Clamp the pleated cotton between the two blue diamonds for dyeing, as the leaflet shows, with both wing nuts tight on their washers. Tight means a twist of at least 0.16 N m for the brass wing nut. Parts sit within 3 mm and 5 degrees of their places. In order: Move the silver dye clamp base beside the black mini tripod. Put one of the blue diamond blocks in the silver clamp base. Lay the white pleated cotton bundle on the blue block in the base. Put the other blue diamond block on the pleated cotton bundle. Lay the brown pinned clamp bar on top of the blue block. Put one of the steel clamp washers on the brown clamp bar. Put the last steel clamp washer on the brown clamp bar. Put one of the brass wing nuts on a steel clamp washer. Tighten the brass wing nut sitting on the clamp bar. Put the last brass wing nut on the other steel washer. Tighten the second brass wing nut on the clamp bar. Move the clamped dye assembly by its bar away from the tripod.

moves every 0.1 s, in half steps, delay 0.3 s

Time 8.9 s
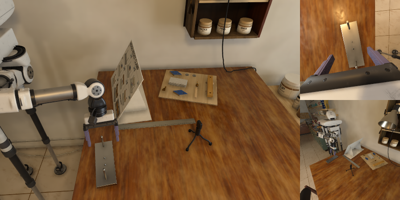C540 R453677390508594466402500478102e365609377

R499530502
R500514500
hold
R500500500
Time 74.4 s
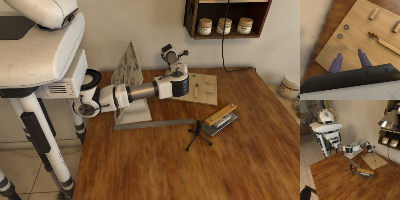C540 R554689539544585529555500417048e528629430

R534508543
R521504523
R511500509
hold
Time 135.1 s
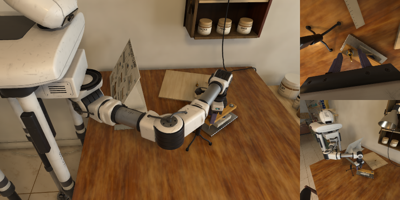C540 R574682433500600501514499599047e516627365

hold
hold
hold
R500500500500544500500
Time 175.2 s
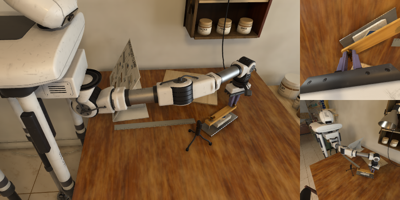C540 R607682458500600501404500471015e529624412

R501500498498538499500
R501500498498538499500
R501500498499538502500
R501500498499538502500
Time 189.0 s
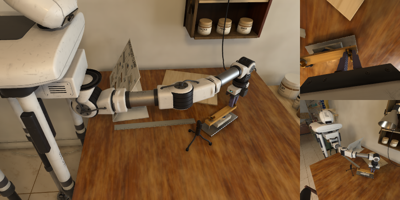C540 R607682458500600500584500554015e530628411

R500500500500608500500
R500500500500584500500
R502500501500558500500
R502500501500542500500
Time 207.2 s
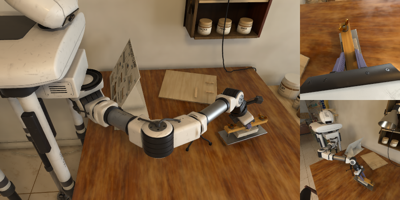C540 R611676415555582517529500404031e506621353

R467486391499540497500e458474466
R449484397499540497500e450472463
R436486400500540500500e444472462
R428486405500540500500e440470464
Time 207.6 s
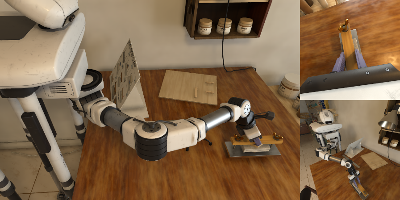C540 R612676392557582501500501400031e501619349

R424488411501540498500e439468469
R421488419499540497500
R416490428500540500500
R413492435500540500500e444496472
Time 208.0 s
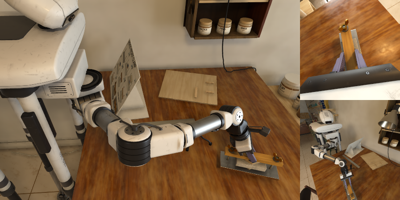C540 R600675372555582484471501404031e490614341

R411492443498540499500e446510470
R408492451499538497500e447506476
R405494459498538499500e449488484
R403494467500540500500e451486488
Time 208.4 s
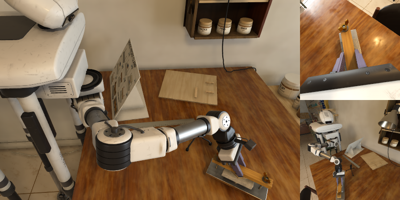C540 R581676356547582467442501419031e475611334

R401494473498540499500e454512483
R400494479498540499500e454516483
R396496484498540499500e455504488
R397496487500540500500e457492494
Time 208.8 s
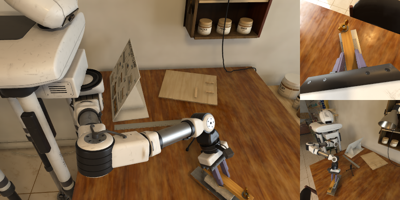C540 R564677350537582457423501436031e467609331

R399496488500538500500e457490497
R406496488498536499500e459490498
R421494490497530501500e468492498
R444494495497520501500e478494500
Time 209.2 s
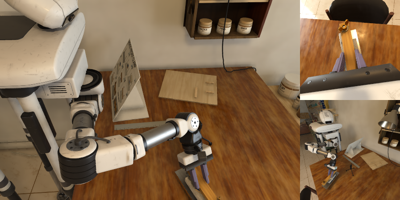C540 R541678346522583448407502464031e455611328

R468492498500510500500e489496502
Re496498502
hold
hold
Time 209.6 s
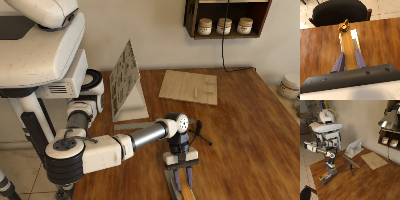C540 R530679344513582445402502479031e450610327

R496488502497500501500
B498501500
R498488503496500500500 B491505500
B482511500
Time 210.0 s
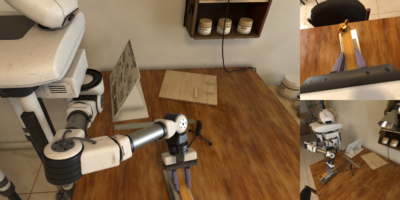C540 R529679344513583445402502479031e449611327

B471517500
B462522500
B454527500
B448530500
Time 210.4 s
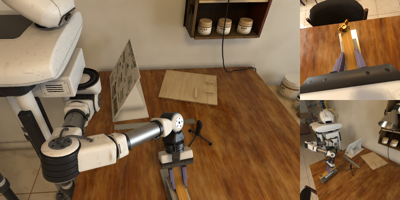C540 R525679347513582444402501479031e446610329

B443533500
B440535501
B439536501
B439536500
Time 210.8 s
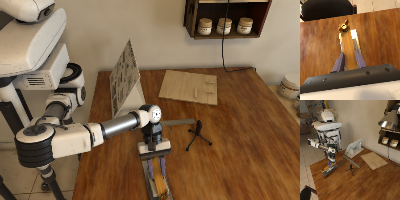C540 R505679357513582444402501479031e428610338

B441535500
B444533500
B450530500
B456526500
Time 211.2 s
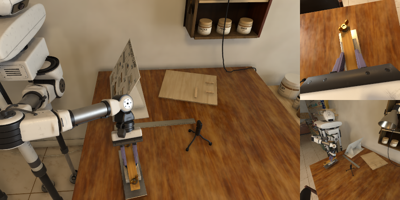C540 R479679370513582444402501479031e403610351

B464521500
B473515500
B483510500
hold
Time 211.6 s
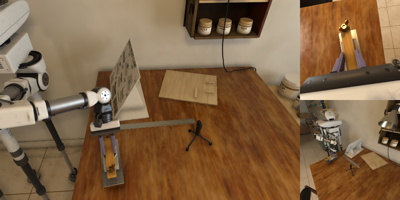C540 R458679381513582444402501479031e381610362

hold
hold
hold
hold
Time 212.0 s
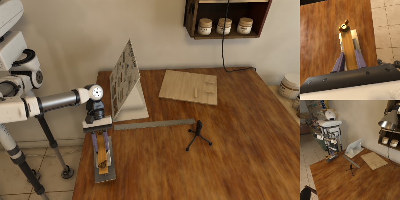C540 R452679384513582444402501479031e373610366

hold
hold
R498490503
R496492502
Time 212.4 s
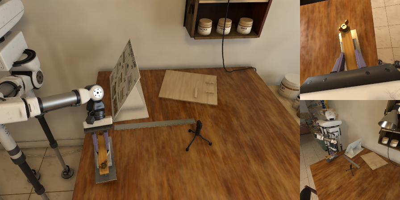C540 R452679384513582444402501479031e373610366

R496496502
R497498501
R497500501
R497500501497500501500
R496500502
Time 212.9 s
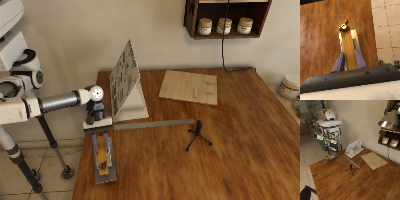C540 R452681384513582444402501479031e373611366

R498498503
R498498503
R498500503
R498500503
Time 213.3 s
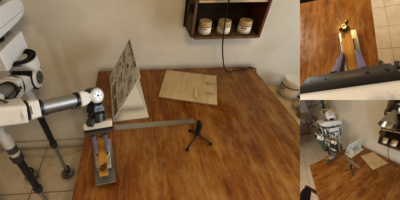C540 R452683383512582444402500479031e373612366

R500500504
R501498503
R499500502
R496500502
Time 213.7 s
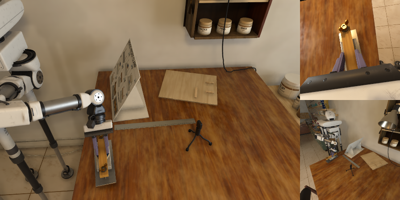C540 R452685384512582444402500479031e374613366

R496502502
R496506502
R498490503
hold
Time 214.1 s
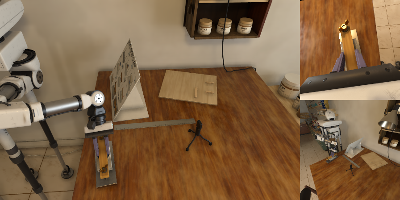C540 R452686384513581443402501479031e375614366

hold
hold
hold
R499490502
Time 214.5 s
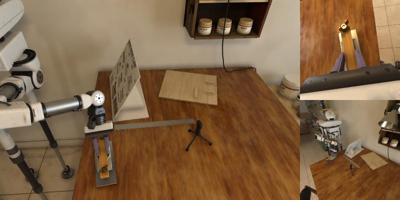C540 R452686384512582444402500479031e375614366

R498490503
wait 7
R499498502500500500515
R499498502500500500512
hold
hold
hold
R498494499
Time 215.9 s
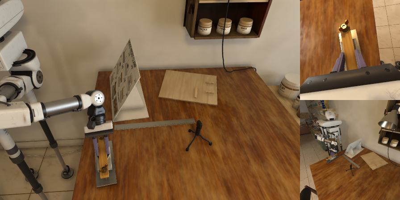C540 R452686384513582444402501479031e375614366

R499482497
R499456497
R499432497
R498416503507498493500
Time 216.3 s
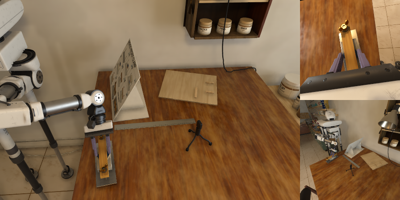C540 R452685384513582443402500479043e375613366

R494416510517496485500
R490424515524492477500
R489432517525490476500
R492440516525490476500
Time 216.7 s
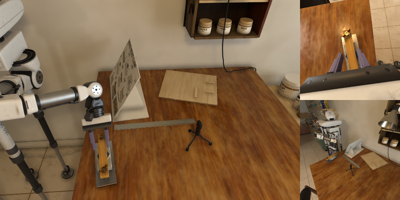C540 R451671384516583446402504478043e366607367

R493444515524492477500
R494458513518494483500
R496472510512496489500
R500486504506498494500
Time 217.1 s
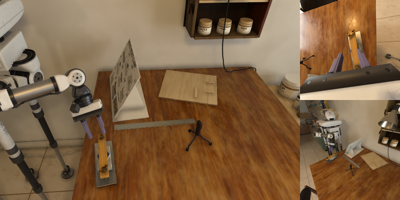C540 R450659387531587461406522475043e353610366

R500494500
hold
hold
hold
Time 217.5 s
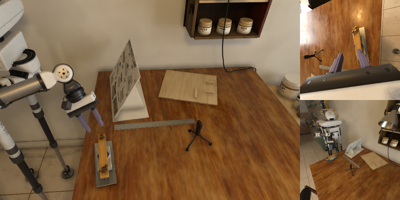C540 R449652389540586470409533475043e346615366

hold
hold
hold
hold
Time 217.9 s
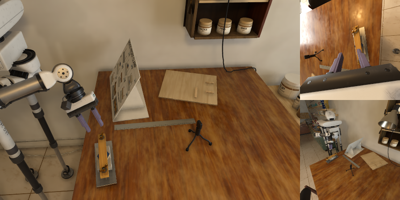C540 R449652389540587470409534475043e346615366

hold
hold
hold
hold
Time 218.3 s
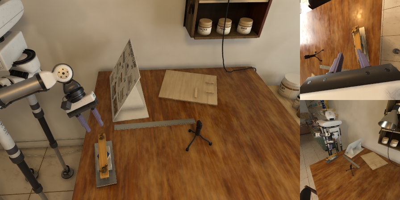C540 R449652389540587470409533475043e346615366

done
